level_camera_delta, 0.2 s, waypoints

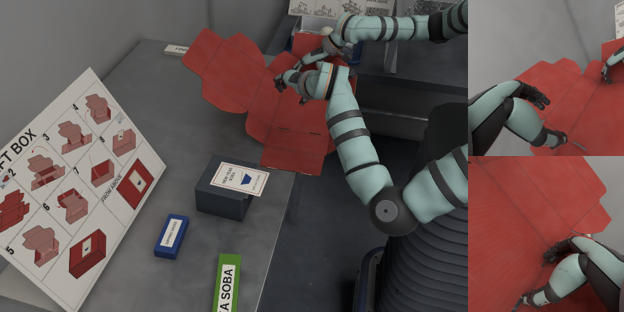R 225 738 1174, 0 100 0, -99 0 17, 62, tips 13 2 105, 18 77 106, 4 77 105. L 139 618 923, 3 90 44, 70 30 -65, 50, tips 13 -8 105, 17 -70 106, 3 -71 106. Base. Camera 1556, -1 67 75, 100 1 0

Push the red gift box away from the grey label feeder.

R500500500500500500500t500500500i500500500m500500500 L500500500500500500501t500500500i500500500m500500500 B500498500
